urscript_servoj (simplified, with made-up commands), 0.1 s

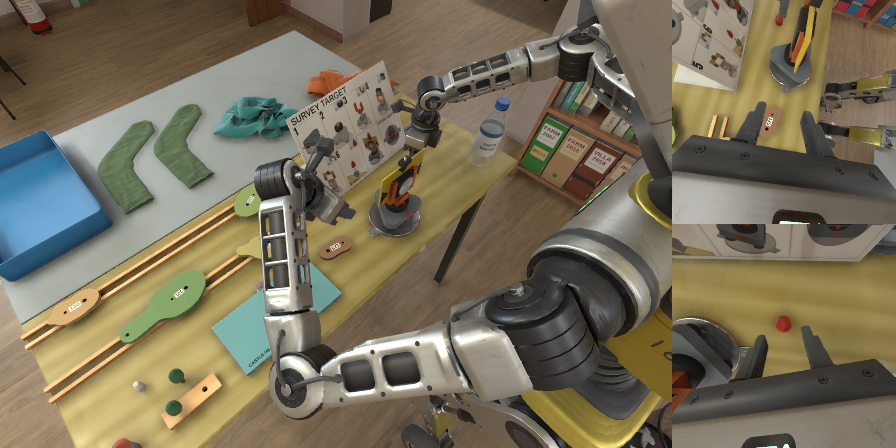R joints 91 24 -115 76 -83 66 28, 516 -138 58, 0 0 -100, 38 -93 0, 47. L joints 39 46 -25 104 -91 92 -46, 440 181 185, 5 -61 -79, -100 -9 0, 48. Torso joints 376. Base. Camera 70 479 774, 46 -36 -81, -61 -79 0
right: servoj([1.5832, 0.4239, -2.0054, 1.3209, -1.4473, 1.1543, 0.4838])
right: rq_move(146)
left: servoj([0.6736, 0.7949, -0.4354, 1.8201, -1.5804, 1.6098, -0.8015])
left: rq_move(143)
set_torso([0.376])
set_base([0.000, 0.000, 0.0000])

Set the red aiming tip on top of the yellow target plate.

right: servoj([1.5454, 0.4017, -2.0129, 1.2804, -1.4581, 1.1361, 0.4782])
